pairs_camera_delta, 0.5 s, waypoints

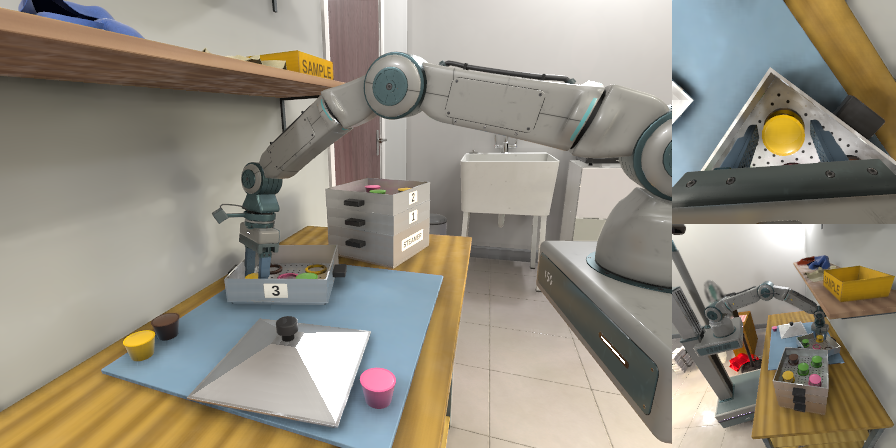R -180 123 833, -9 98 16, -57 -19 80, 63. Camera 382, -4 -96 -27

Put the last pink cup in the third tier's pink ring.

position x=+3 y=-35 z=-17 rotation rx=+0.0 ry=+0.6 rz=+0.2
